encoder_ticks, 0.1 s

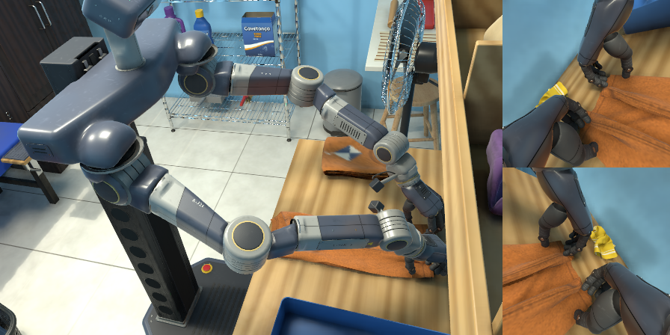R joints 7 73 -81 30 85 -44 -20, 713 -52 26, 0 0 -100, 80 60 0, 34, tips 15 22 124, 21 71 125, 4 71 125, -13 72 121, -28 74 109. L joints 13 76 -95 39 86 -39 -2, 704 72 24, 0 0 -100, -87 49 0, 34, tips 15 -22 124, 21 -71 126, 4 -71 125, -12 -72 122, -28 -74 109. Torso joints 556. Base. Camera 605 -729 922, -30 70 -65, 95 30 -12
2128,2875,1132,2387,3014,1550,1825,34,15,22,124,21,71,125,4,71,125,-13,72,121,-28,74,109,2193,2912,966,2496,3023,1606,2026,34,15,-22,124,21,-71,126,4,-71,125,-12,-72,122,-28,-74,109,556,0,0,2048

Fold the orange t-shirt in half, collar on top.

2124,2871,1134,2381,3014,1553,1820,34,15,22,124,21,71,125,4,71,125,-13,72,121,-28,74,109,2192,2906,967,2493,3022,1610,2024,34,15,-23,124,21,-71,126,4,-70,125,-12,-72,122,-27,-73,109,556,0,0,2048
